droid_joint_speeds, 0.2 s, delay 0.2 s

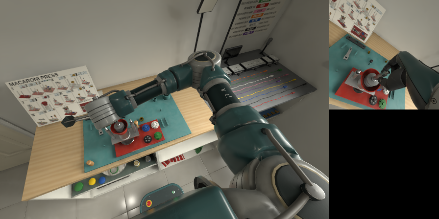R joints 81 19 -96 118 41 -93 102, 462 74 281, 1 2 -100, 100 -4 1, 2, tips 15 35 124, 16 58 126, 7 45 63, -10 43 56, -22 42 51. Torso joints 852. Base. Camera 121 -28 762, 53 -20 -83, -36 -93 0

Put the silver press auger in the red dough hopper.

[-0.05, 0.01, -0.04, 0.00, -0.06, 0.02, 0.02, 1.00, 0.000, 0.000, 0.000, 0.000, 0.000, 0.000, 0.000, 0.000, 0.000, 0.000, 0.000, 0.000, 0.000, 0.000, 0.000, 0.000, 0.000, 0.000, 0.00]
